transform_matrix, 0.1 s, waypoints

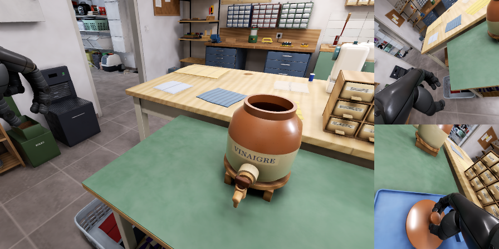R 381 -652 53, 0 0 -100, 86 51 0, 27, tips 15 25 124, 23 66 125, 6 67 125, -10 40 62, -21 40 56. L 471 310 321, 1 8 -100, -100 8 0, 34, tips 15 -22 124, 24 -71 125, 6 -71 125, -10 -40 66, -21 -39 59. Base. Camera 186 4 467, 86 5 -50, 5 -100 -1
right matrix: -0.514 0.858 -0.002 0.381 0.858 0.514 -0.003 -0.652 -0.002 -0.003 -1.000 0.053; gripper: 0.027; thumb: 0.015 0.025 0.124; index: 0.023 0.066 0.125; middle: 0.006 0.067 0.125; ring: -0.010 0.040 0.062; little: -0.021 0.040 0.056
left matrix: -0.082 -0.997 0.007 0.471 -0.993 0.083 0.084 0.310 -0.084 0.000 -0.996 0.321; gripper: 0.034; thumb: 0.015 -0.022 0.124; index: 0.024 -0.071 0.125; middle: 0.006 -0.071 0.125; ring: -0.010 -0.040 0.066; little: -0.021 -0.039 0.059
base: 0.000 0.000 0.000

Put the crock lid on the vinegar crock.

right matrix: -0.513 0.858 -0.002 0.381 0.858 0.513 -0.003 -0.653 -0.002 -0.004 -1.000 0.053; gripper: 0.013; thumb: 0.017 0.049 0.117; index: 0.022 0.054 0.122; middle: 0.005 0.056 0.121; little: -0.020 0.041 0.055
left matrix: -0.095 -0.995 0.011 0.471 -0.992 0.096 0.086 0.310 -0.087 -0.003 -0.996 0.321; gripper: 0.035; thumb: 0.015 -0.021 0.124; ring: -0.010 -0.040 0.065
base: 0.000 0.000 0.001
